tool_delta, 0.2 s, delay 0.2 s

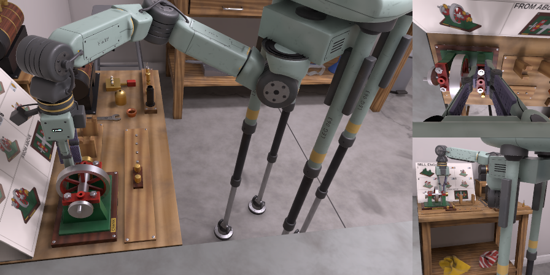R -249 551 531, 0 100 0, -21 0 98, 14. Base. Camera 666, 6 65 76, 100 -9 0

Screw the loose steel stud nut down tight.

R499497500500499411514 B500500500
